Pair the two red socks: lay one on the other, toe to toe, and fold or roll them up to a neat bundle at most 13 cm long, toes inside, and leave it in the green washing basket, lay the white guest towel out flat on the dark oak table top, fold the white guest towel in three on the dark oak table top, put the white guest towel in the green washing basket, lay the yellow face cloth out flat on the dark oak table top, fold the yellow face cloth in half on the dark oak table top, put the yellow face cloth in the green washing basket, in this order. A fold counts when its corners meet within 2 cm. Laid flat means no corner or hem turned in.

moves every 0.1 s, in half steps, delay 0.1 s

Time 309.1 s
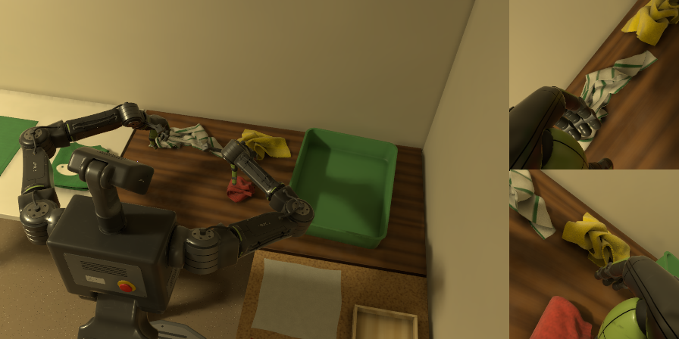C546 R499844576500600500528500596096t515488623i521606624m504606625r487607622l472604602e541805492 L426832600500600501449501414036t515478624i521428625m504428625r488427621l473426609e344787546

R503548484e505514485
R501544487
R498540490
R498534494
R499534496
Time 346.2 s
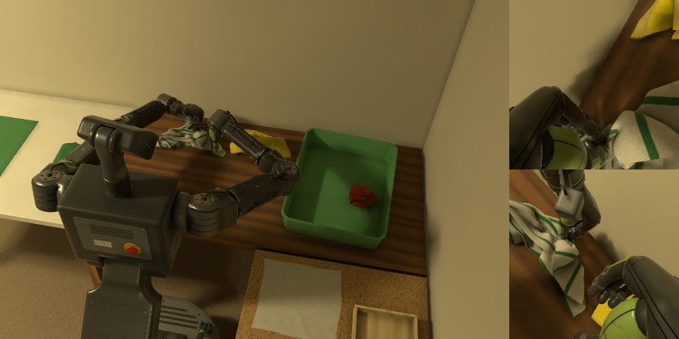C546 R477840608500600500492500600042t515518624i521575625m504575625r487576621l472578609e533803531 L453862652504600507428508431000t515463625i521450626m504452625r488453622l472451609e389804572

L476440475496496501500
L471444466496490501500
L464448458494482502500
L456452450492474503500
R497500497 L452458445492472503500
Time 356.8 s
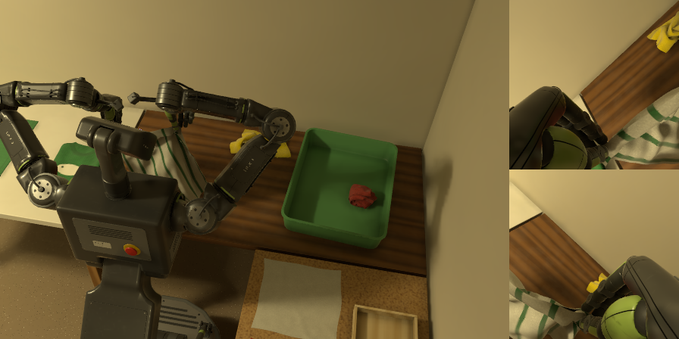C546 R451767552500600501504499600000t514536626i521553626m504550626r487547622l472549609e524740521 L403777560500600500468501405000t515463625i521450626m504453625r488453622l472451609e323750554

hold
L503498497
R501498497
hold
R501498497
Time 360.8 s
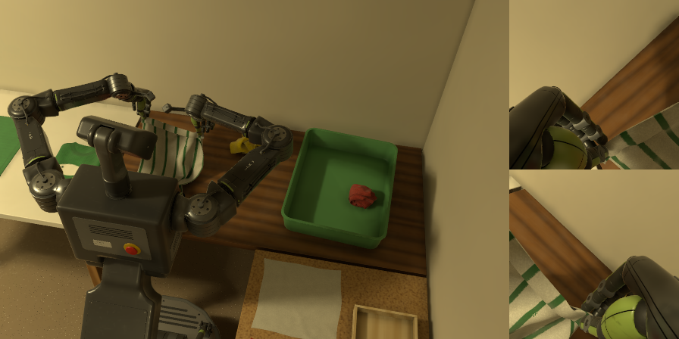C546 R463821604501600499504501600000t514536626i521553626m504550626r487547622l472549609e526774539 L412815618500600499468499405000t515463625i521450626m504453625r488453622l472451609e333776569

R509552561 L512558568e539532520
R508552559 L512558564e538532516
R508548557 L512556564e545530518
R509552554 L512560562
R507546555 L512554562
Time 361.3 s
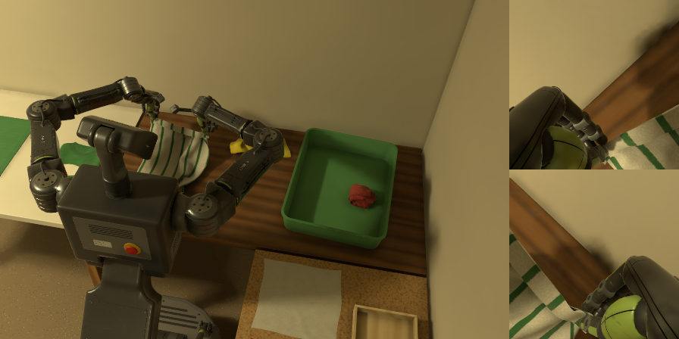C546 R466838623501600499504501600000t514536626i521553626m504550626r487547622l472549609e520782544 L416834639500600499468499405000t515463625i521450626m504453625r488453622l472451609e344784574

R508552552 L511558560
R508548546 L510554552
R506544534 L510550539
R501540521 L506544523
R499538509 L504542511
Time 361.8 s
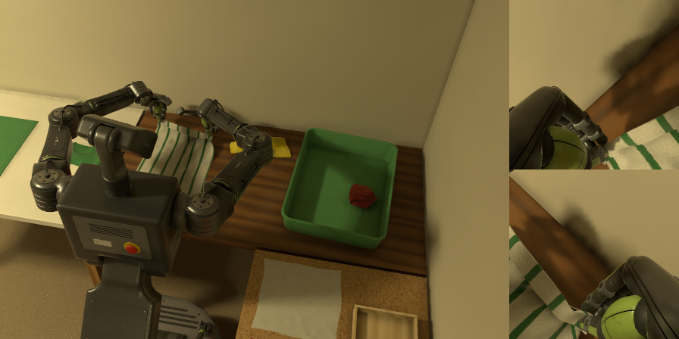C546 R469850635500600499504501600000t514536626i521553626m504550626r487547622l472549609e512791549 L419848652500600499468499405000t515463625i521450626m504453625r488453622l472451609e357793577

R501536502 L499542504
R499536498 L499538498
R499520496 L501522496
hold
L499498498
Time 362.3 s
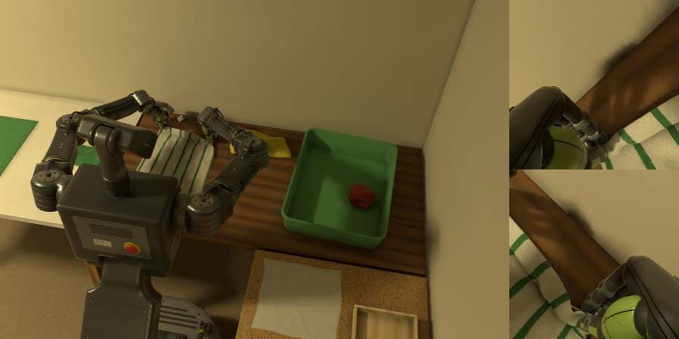C546 R469861637500600500504500600000t514536626i521553626m504550626r487547622l472549609e509796550 L419860655500600500468500405000t515463625i521450626m504453625r488453622l472451609e360799576

R501498497
hold
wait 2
R500498500
Rt501509497i500498499m500499499r500505501l499504501 Lt500494498i500501499m500498500r499495500l499496501
R500498500t501497499i500509500m500511500r499515502l498515501 L500498500t500505500i500489501m500487501r499489500l498487501
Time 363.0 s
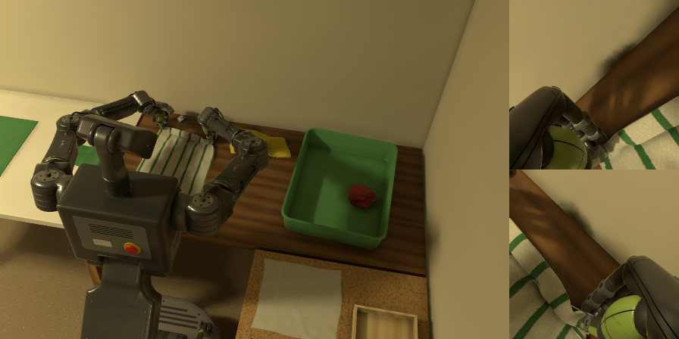C546 R469861637501600500505500600000t514536626i521553626m504550626r487547622l472549609e509796550 L419860655500600500469500405000t515463625i521450626m504453625r488453622l472451609e360799576

Rt501487499i500517500m500523501r499526502l499522500 Lt500515500i500480500m500479501r499478502l499480501
R500498500t501483499i500518500m500518499r500517499l501521499 L502496499t500517500i500481500m500482500r500479500l501479500
Ri500513499m500512499r501509498l502512499 L502496499i500486499m500486499r501486499l502487499
R500496500t500494500r501505498l502506499 L500496500r501493499l502493499
R500496500 L500498500i500498500
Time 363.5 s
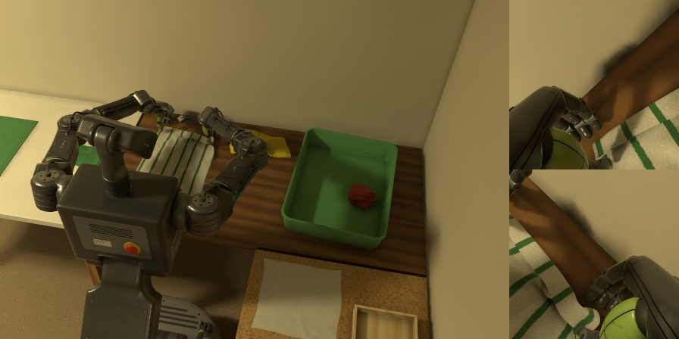C546 R469861638501600500505500600035t515521624i521572626m504572626r487570622l472574609e509797550 L420860656500600500469500405034t515478624i521428625m504430625r487429622l472427610e361799576

Rr500503500
R500498500 L500498500
R500498500
R500498500
R500498500 L500496500
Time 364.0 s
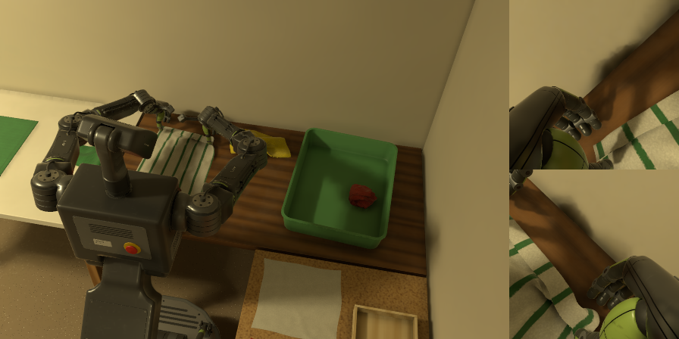C546 R469861639501600500505500600037t515521625i521573625m504573626r487574622l473575609e509797550 L420860656500600500469500405037t515479624i521427626m504427625r488427622l473425610e362799576

R500498500
R500496500
R498492501500498500500 L500494500
R498470501e499482503 L501470502
R500446500500500500500e501468504 L500446500e498470505
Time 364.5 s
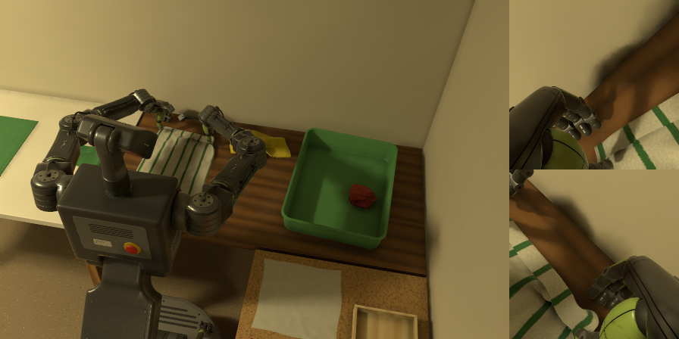C546 R469860639500600500504500600037t515521625i521573625m504573626r487574622l473575609e508797550 L420860657500600500469500405037t515479624i521427626m504427625r488427622l473425610e362799576

R502438493 L497438491e487462505
R500446481 L494446479
R495464463 L492464460
R491480446500502500500 L487480439498498501500
R488494426 L481494418
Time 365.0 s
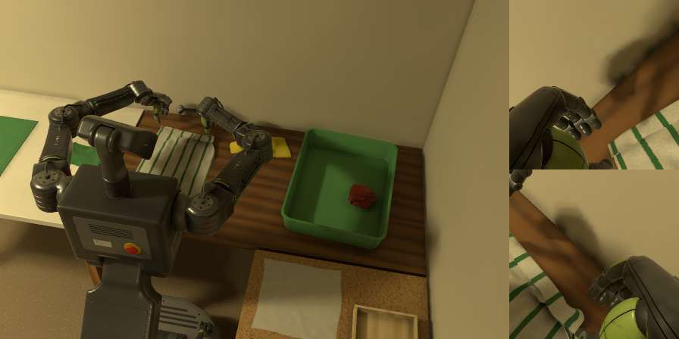C546 R468848634500600500504500600037t515521625i521573625m504573626r487574622l473575609e512789549 L419847651500600500469500405037t515479624i521427626m504427625r488427622l473425610e356791577

R485504412500502500500 L478502404498498501500
R485508405498502501500e538494476 L478508397498498501500
R485510405498502501500 L478510397498498501500e441498479
R486510407498502501500 L476510398496498501500e449498478
R486510407498502501500 L478508397496498501500e449500476
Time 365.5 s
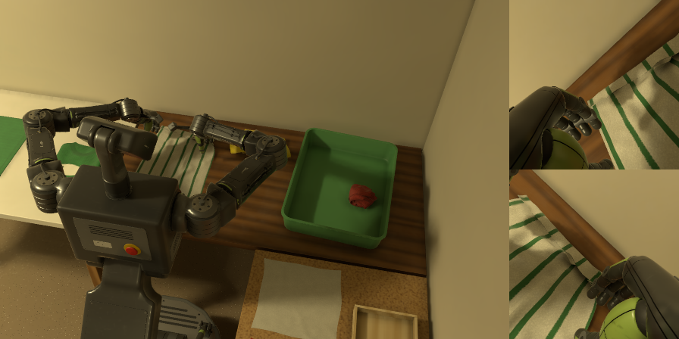C546 R464849611500600501507499600037t515521625i521573625m504573626r487574622l473575609e523787542 L413849626500600500471500404037t515479624i521427626m504427625r488427622l473425610e337791571

R486510407498502501500 L478512397498498501500e460504478
R484512404498502501500 L477514396496498501500e458506477
R484506408500502500500 L478506397
R486512407498504501500 L478510397498498501500
R486508409 L479510399498496501500
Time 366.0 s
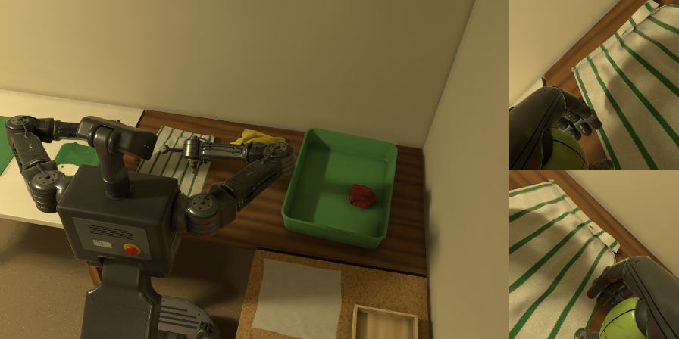C546 R460852589500600501508499600037t515521625i521573625m504573626r487574622l473575609e529789537 L407851601499600499473499404037t515479624i521427626m504427625r488427622l473425610e325792565

R486508409 L479512399e479508484
R486510407498502501500 L478512397496498501500
R486508414e488518507 L479508406
R491504446e488510507 L487504439
R496500482e493500505
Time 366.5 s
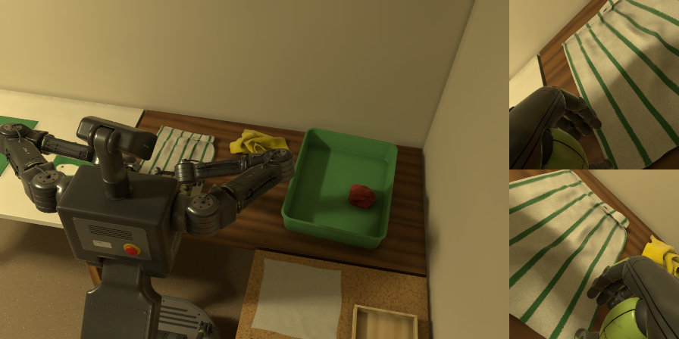C546 R456854564500600500511500599037t515521625i521573625m504573626r487574622l473575609e529795536 L401854574499600498475498403037t515479624i521427626m504427625r488427622l473425610e319795560

R499500498
hold
hold
hold
R501520502m500501500 L501518497504500499500m500499500l500499500
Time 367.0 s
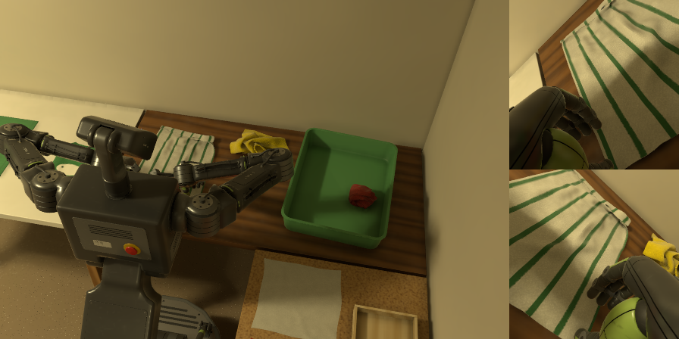C546 R455855562500600500511500599037t515521625i521573625m504573626r487574622l473575609e529795537 L400854572499600497475497403037t515479624i521427626m504427625r488427622l473425610e319795560

R499542504 L502538499506500498500
R501540502 L500538500504500499500
R500526500 L500526500
R500520500 L501518497502500499500
R499518498 L501516497
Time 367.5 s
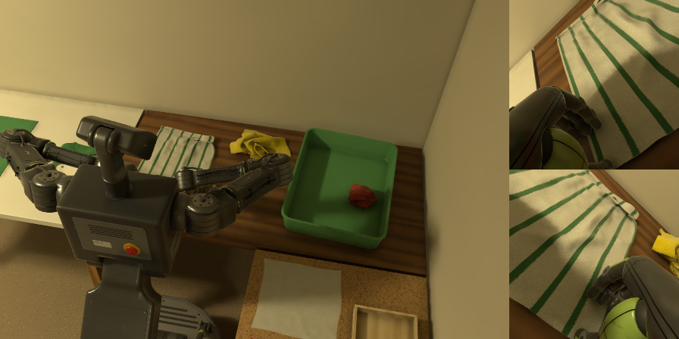C546 R455863563500600500510500599038t515521625i521573625m504574626r487574622l473575609e528800536 L400862572500600500475500403037t515479624i521427626m504426625r488427622l473424610e319800559

L499510498
R501508497 Li500499500
Li500499500
Rm501500500 Lt500501500
Rt500505500i500495500m501495500r500495500l500495500 Lt500496500i500504500m500504500r500506500l500503500
R502506499m500495500 L499506498
Ri500495500m500495500r500495500l500495500 L499504498i500505500m500504500r500506500l500503500
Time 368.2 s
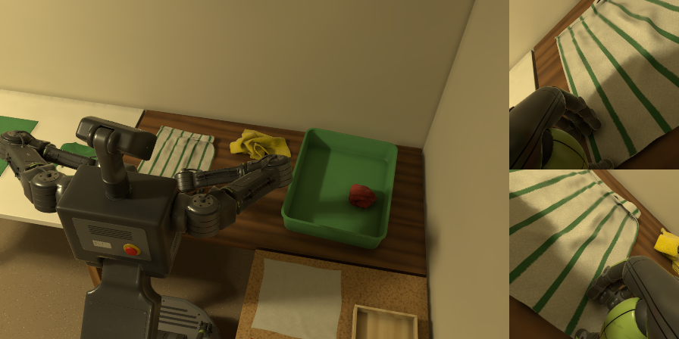C546 R455864563500600500510500599037t515521624i521572625m504573625r487573622l473574609e528801536 L400863572501600501475501403036t515479624i521428625m504427625r488428622l473425610e319802559

Rt501505500i500495500m500495500r500495500l500495500 Lt500496500i500505500m500504500r500506500l500504500
R504504499t501505500i500495500m500495500r500495500l500495500 Lt500496500i500505500m500504500r500506500l500504500
Rt501506500i500495500m500495500r500495500l500495500e498498501 Lt500496500i500505500m500504500r500506500l500505500
R502504499502502499500t500506500i500495500m500495500r500495500l500496500 Lt500496500i500505500m500504500r500506500l500505500
Rt500506500i500495500m500495500r500495500l500496500 Lt500496500i500505500m500504500r500506500l500505500
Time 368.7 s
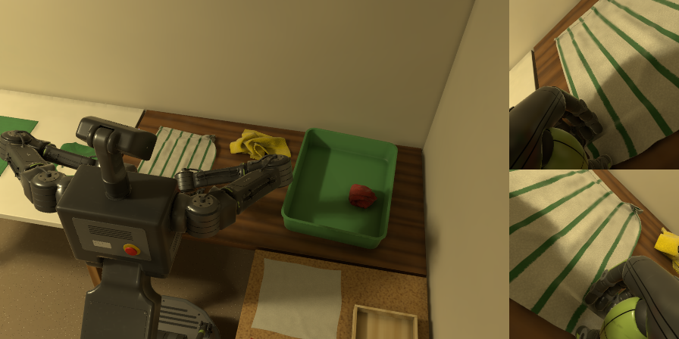C546 R455864563500600500510500599025t515524625i521564625m504564625r487564622l473566609e528800536 L400863572501600501475501403024t515474624i521434625m504434625r488438622l473431610e319802559

Rt500507500i500495500m500495500r500495500l500496500 Lt500496500i500505500m500504500r500506500l500506500
R503506501t501507499i500495500m500495500r500495500l500496500 Lt500496500i500505500m500504500r500506499l500506500
Rt501508499i500495500m500495500r500495500l500496500 Lt500496500i500506500m500504500r500506499l500506500
Rt501507500i500495500m500495500r500495500l500496500 Lt500495500i500506500m500504500r500506500l500506500
Ri500494500m500495500r500495500l500496500 Lt500495500i500506500m500504500l500506500
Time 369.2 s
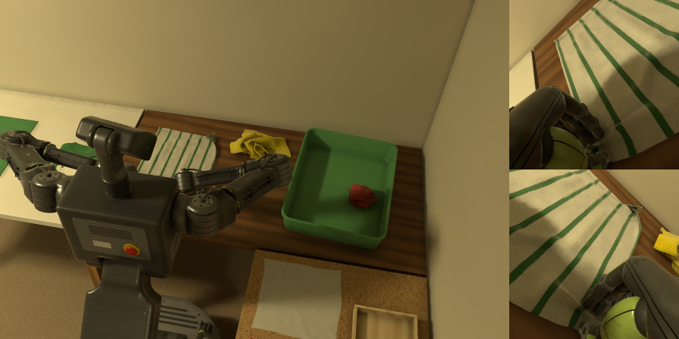C546 R455864563500600500511500599010t515531624i521556626m504557625r487556622l473560609e528800537 L400863572501600501475501403013t515468624i521441626m504440625r488447621l472440610e319802559

Rt500501500i500494500m500495500r500495500l500495500 Lt500495500i500506499m500504500r500504500l500506500
Ri500494499m500494500r500494500l500495500 Lt500495500i500507499m500504500l500506499
Ri500494498m500494499l500495500 Lt500494500i500506499m500505500l500506499
Rt500505499i500498499m500499499l500495500 Lt500493500i500506499m500505500
Rt501510498i500497499m500499499 Lt500497499i500501499m500505500
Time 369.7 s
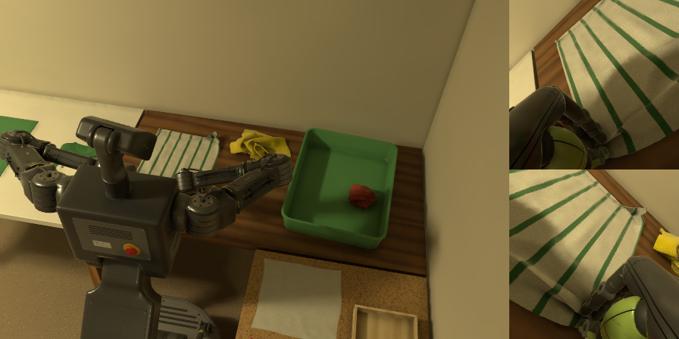C546 R455864563500600501511499599003t515532625i521549625m504550626r487548622l472552609e528800537 L400863572501600501475501403003t515464625i521448626m504445625r488453622l472449609e319801559

Rt501512497i499496499 Lm500506499
R503504497m500498499 Lt501491498i500504499m500502499
Lt501486496i500506498m500502498
Lt502485496
Li499506498
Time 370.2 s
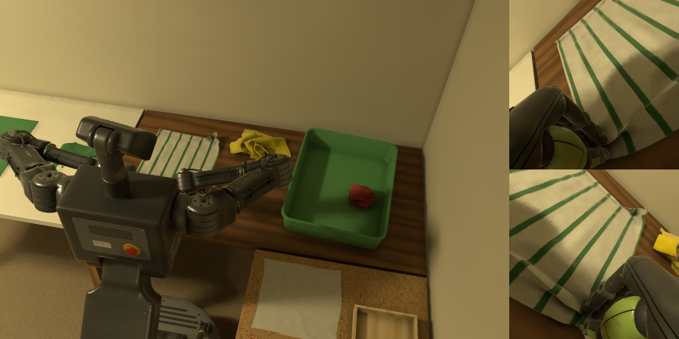C546 R455864563500600501511499599001t515534625i521549625m504551626r487547622l472549609e528800536 L400863572501600501475501403001t514465626i521450626m504448626r488453622l472451609e319801559

L499504498
hold
R503498501 L501498502
R507466521501498497500 L506466521503500501500
R511428543506498498500i500495498e513446500 L511428543504502501500e502454512
R512406551506498498500e514432497 L515406552506504500500e500442513
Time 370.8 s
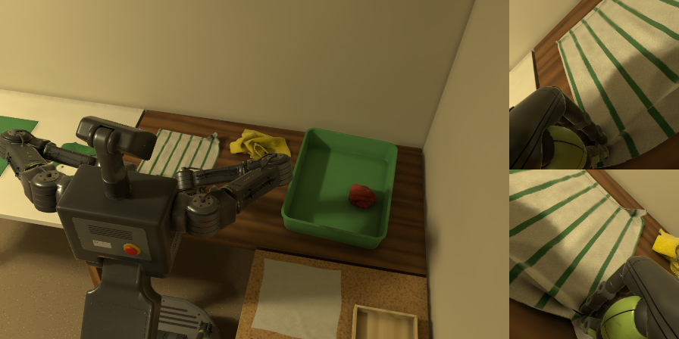C546 R456861565501600501511499599000t515536624i520549625m504550625r487547622l472549609e529798536 L401860574500600501475501403000t514462625i521449626m504449625r488453622l472451609e319800560

R511404549506496498500e511438496 L515404552506502500500e502442510
R512404551508496497500e508442493 L514404550506502498500e503444508
R512406551508498497500e510444492 L514406550506504498500
R510406552506496500500e505446490 L515406552506504500500
R511406554506496500500 L515404554506502500500
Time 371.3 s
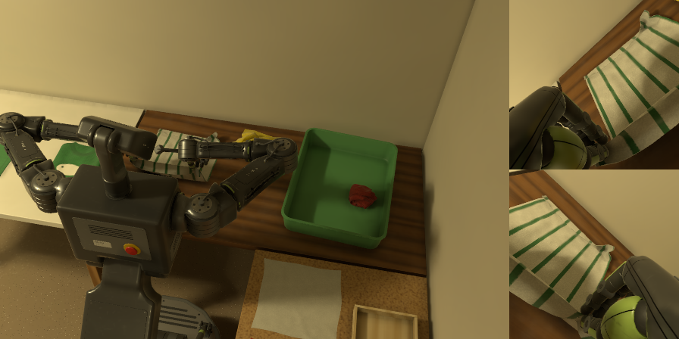C546 R459836579502600506508494599000t515537624i521549625m504550625r487547622l472549609e531782535 L405835589501600506472506404000t514462625i521449626m504449625r488453622l472451609e320784562

R512408551506498498500 L514408550506502500500
R512404551508498497500 L515404552508504499500
R511410554508498499500 L513412555508504497500
R512416557508498499500 L514418557508502497500
R513424561508498499500e487470505 L513424561508502499500e525468510
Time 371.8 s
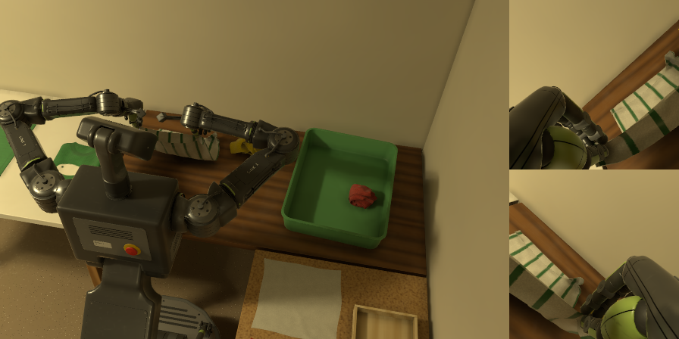C546 R462811594502599512505488599000t515537624i521549625m504550625r487547622l472549609e531770534 L409811604502599512469512406000t515462625i521449626m504449625r488453622l472451609e324775564

R512432564508498499500e486474507 L514432563508500497500e527470509
R514438567511500500500e483482511 L514438567509500497500
R514446569511500500500e481490513 L514446569511500496500
R514448569511500500500e479490514 L515448571511500496500
R514450569511500502500e476492517 L515450571511500496500
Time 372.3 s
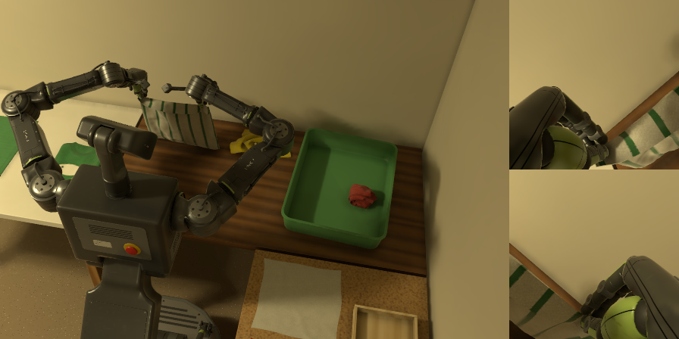C546 R466793613502598519504481598000t515537624i521549625m504550625r487547622l472549609e526764536 L413793623505598519469520407000t515462625i521449626m504449625r488453622l472451609e332768567

R513450572511500502500e474492518 L515450571511500496500
R513452572511500500500 L512452570511500496500
R513452572513500500500 L512452570511500496500
R513450572513500502500 L513450572511500496500
R515450571511500502500 L515450571511500496500
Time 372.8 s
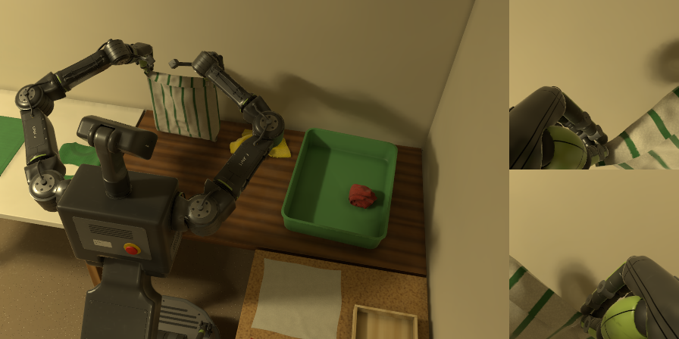C546 R470780633501596528504472596000t515537624i521549625m504550625r487547622l472549609e519762541 L417780643508596528470529409000t515462625i521449626m504449625r488453622l472451609e342765571

R515450571511500500500 L515450571511500496500
R513450572513500500500 L515452571511500496500
R512454568511500500500 L513454565509500497500
R508472540507502502500 L507470538508500497500
R502488510504502501500 L502488510
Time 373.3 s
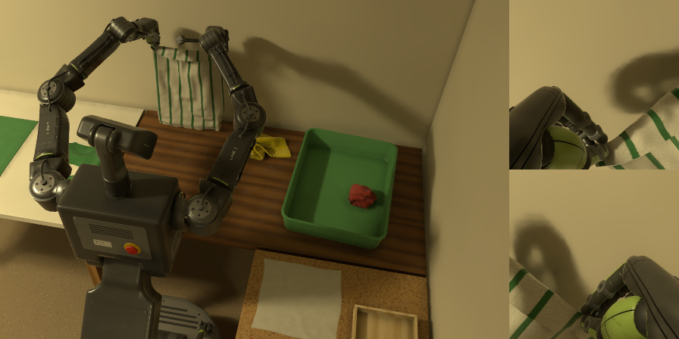C546 R474767654500593537503463593000t514537624i521549625m504550625r487547622l472549609e504760548 L421767663511593535470537412000t515462625i522449626m504449625r488453622l472451609e360761573

L499496498
hold
hold
R501500497
hold
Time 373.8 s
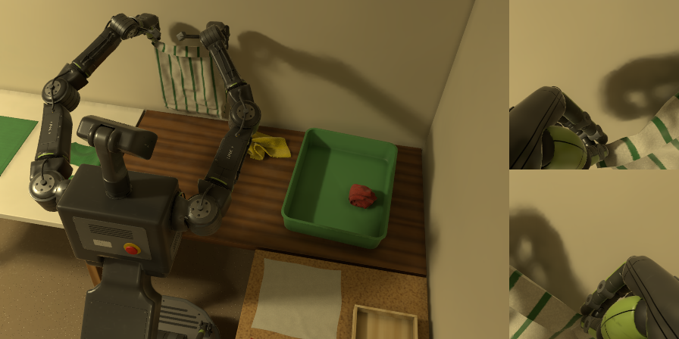C546 R474766655500592538504462592000t514537624i521549625m504550625r487547622l472549609e502759549 L421766665512592537471539413000t515462625i522449626m504449625r488453622l472451609e361761573

hold
R495518470490500497500 L495518470491498505500e486496497
R490540442479500495500e528498488 L492538441482498509500
R488550430477500495500 L489548429478500510500
R488552430480500497500 L488552430480500509500
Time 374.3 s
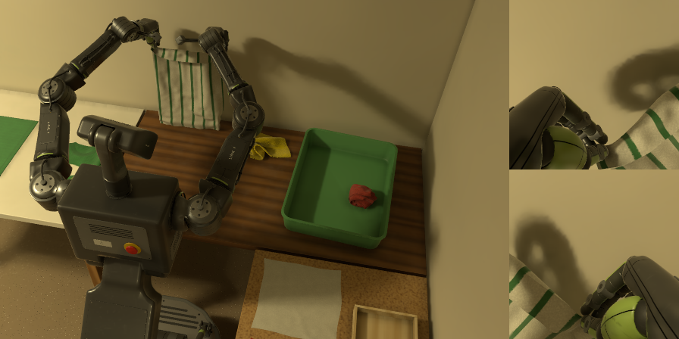C546 R474771650502595531504468595000t514537624i521549625m504550625r487547622l472549609e506759547 L420770659509595531470532410000t515462625i522449626m504449625r488453622l472451609e357760573

R489560434480500499500 L489558434481500507500
R489562434483500500500 L489564434484500504500
R488566432485500501500 L488566432486500503500
R488568430488500502500e538520482 L488566430488500502500
R488566430490500502500 L488566430488500502500
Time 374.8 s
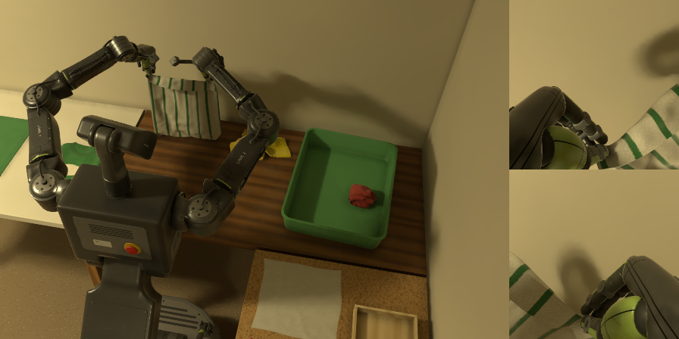C546 R470788631503599516504484599000t514537624i521549625m504550625r487547622l472549609e517764543 L417787641503599517469517406000t515462625i522449626m504449625r488453622l472451609e345766572

R489566429488500502500 L488568430488500502500e462522490
R490568431488500502500 L488566432488500502500e464520489
R488568432488500502500 L488566432488502502500e467526491
R489568434488500502500 L489568434488502502500e474528492
R490568436485500501500 L490568436486500503500e478524493
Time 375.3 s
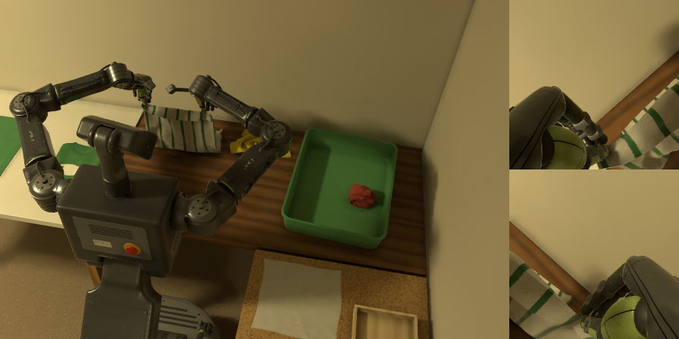C546 R467806613501600507504493600000t514537624i521549625m504549625r487547622l472549609e526769538 L413806622502600507469507405000t515462625i521449626m504449625r488453622l472451609e334773569

R491568439482500502500 L490568438482500504500
R490568444480500503500 L490568442481500507500
R490570448477500502500 L492568448479500507500
R491570450475500501500 L493568451475500507500
R492568454472500499500e498520505 L492570454473500508500
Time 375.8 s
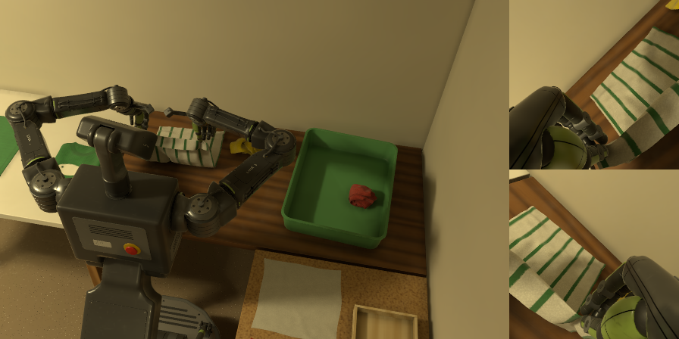C546 R464826597500600490504510599000t514537624i521549625m504549625r487547622l472549609e529777537 L411825606497600491469491406000t515462625i521449626m504449624r488453622l472451609e330780568

R493568456472498499500 L493570456474500509500e508520505
R493568456473500501500 L493568456474500509500
R494564460473500501500 L494562460476500509500
R497542474481500500500 L497540474483500506500
hold
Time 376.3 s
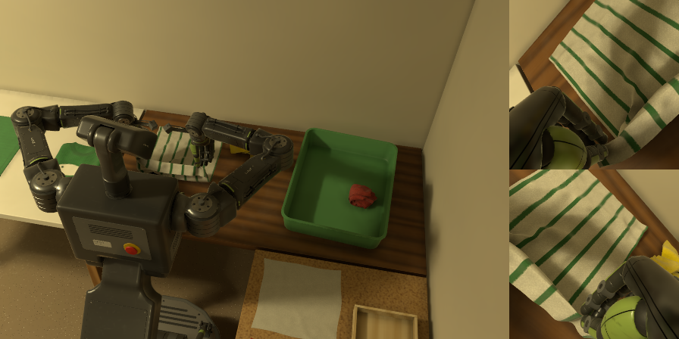C546 R462843585499595468504532594000t514537624i521549625m504549625r487547622l472549609e528784538 L408842594490595469470468410000t514462625i521449626m504449624r488453622l472451609e331786569

hold
R499496498 L499498498
hold
hold
B496500500
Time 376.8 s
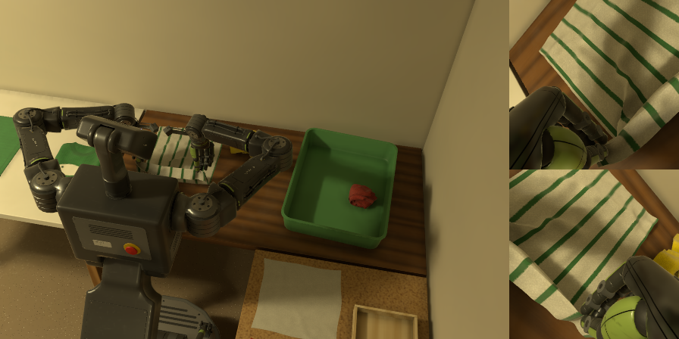C546 R461846583499593462504538593000t514538624i521549625m504549625r487547622l472549609e528785539 L408846592488593465471463412000t514462625i521449626m504449624r488453622l472451609e332787569

B484500500
B468500500
B457500500
B456500500
B464500500
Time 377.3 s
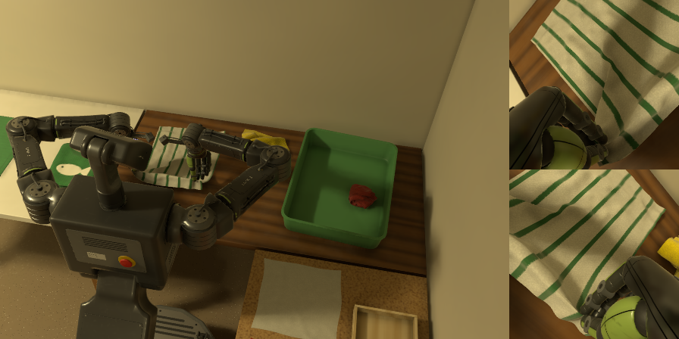C546 R459846568499593463504537593000t514538624i521550625m504550625r487547622l472549609e526785527 L405845578488593465471463412000t514462625i521449626m504449624r488453622l472451609e329787557

B480500500
hold
hold
L502502506
hold
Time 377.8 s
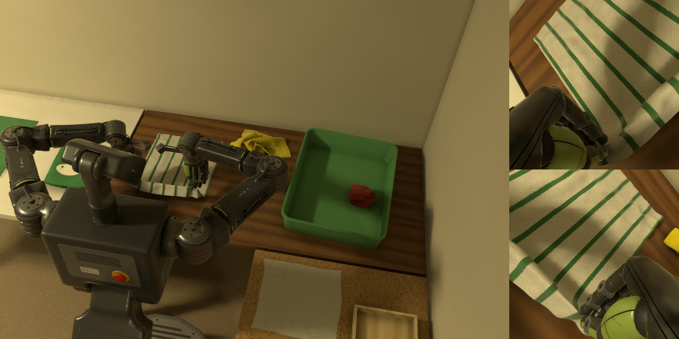C546 R458847562499593462504538592000t514538624i521550625m504549625r487547622l472549609e523785518 L404846572488593464471462412000t514462625i521449626m504449624r488453622l472451609e328787548

hold
hold
hold
hold
hold
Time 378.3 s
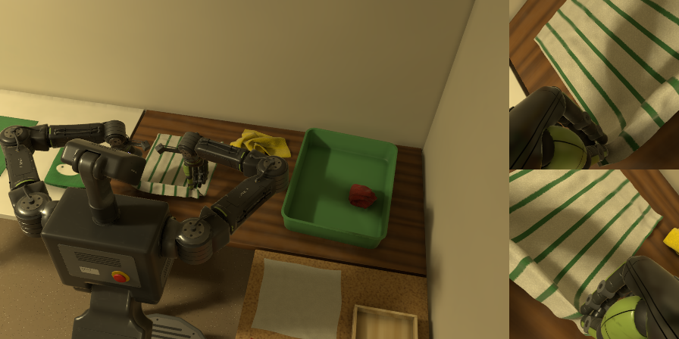C546 R458846561499593463504537593000t514538624i521550625m504549625r487547622l472549609e524785517 L404846571488593465471463412000t514462625i521449626m504449624r488453622l472451609e328787548

hold
R500500494 L500500494
R498510482492500501500 L496510482492500503500
R495524470481500500500 L494524470483500506500
R493532464479500501500 L494530466479500507500
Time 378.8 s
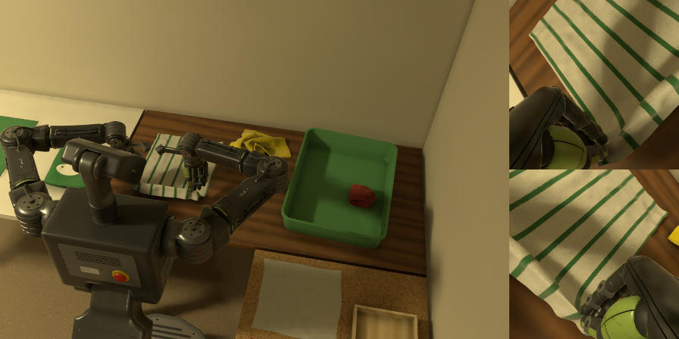C546 R457848559498591459504542591000t514538624i521550625m504549625r487547622l472549609e524785518 L404848569487591461472459413000t514462625i521449626m504449624r488453622l472451609e328788548

R493532464479500501500 L493530464479500506500
R495530468481500500500 L495530468481500505500
R495530474483500500500 L498530475485500505500
R498528490 L498528490
R501526504 L499526504
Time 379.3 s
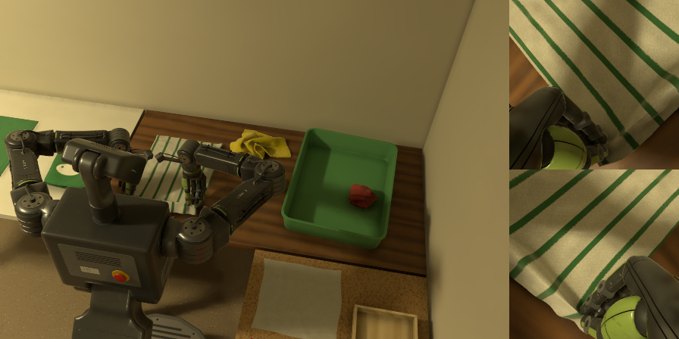C546 R456856551498583444503556583000t514538624i521550625m504549625r487547622l472549609e522791519 L402855561482583447474444421000t514462625i521449626m504449624r488453622l472451609e330792549

R501520515504500501500 L503520514504500499500
R502516518509500501500 L504514518509500497500
R502510518515500499500 L505510519513500495500
R503508514516500498500 L503508514515500495500
R501504504523500500500 L499506503521500494500
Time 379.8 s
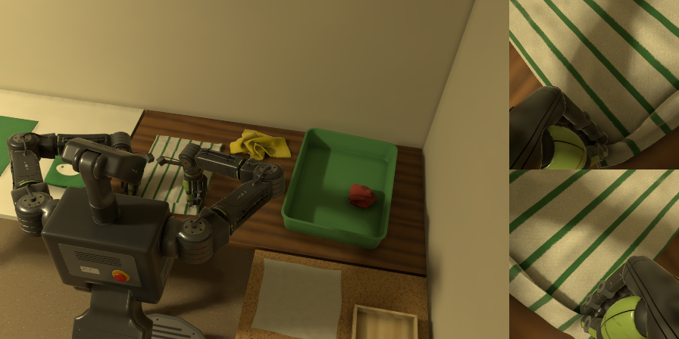C546 R456862556498586449504551586000t514538624i521550625m504549625r487547622l472549609e521794519 L403861565484586452473449418000t514462625i521449626m504449624r488453622l472451609e331795549

R499502492528500501500e520496484 L497504492527500492500
R497502480532500499500 L496502482530500489500
R497502474534500500500 L495502474532500488500e465504481
R495502470534500500500 L494504470535500490500e470508481
R495502468534500500500 L495506468533500490500
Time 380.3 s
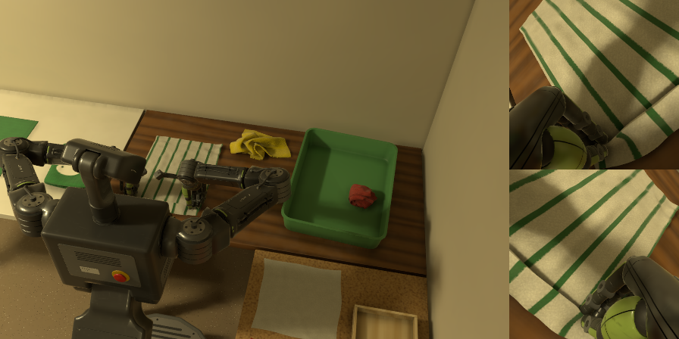C546 R456863554499596472504528596000t514538624i521550625m504549624r487547622l472549609e526794515 L403863564491596473470472409000t514461625i522449626m504449625r488453622l472451609e324796545

R494504466534500500500 L494506466533500490500
R496506465532500499500 L492508467530500489500
R498506477519502500500 L496508476517500494500
R499504492
R499502498500500500500
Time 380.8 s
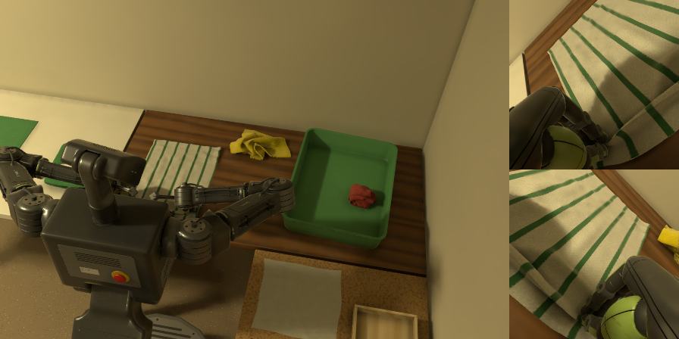C546 R455864548500600501504499600000t515539623i521548625m504550625r487547622l472549609e529800511 L402863558500600501468501405000t514461625i522448626m503448625r488453622l472451609e318801540

L499508496498500501500
R502502499
Ri500497499 Li499507498l500499501
R502504499t501498500i500505501m500507501r499508501l498507502 Lt501498499i500499500m500494501r499492501l498492502
R501504497t500485501i501518502m500518501r499521502l498521502 Lt501513500i500484501m500482501r499479502l498480502
R501504497t500477501i502528501m500529501r500529501l500529500e497496503 L499506496t501524500i499475501m501478501r499469501l500473500
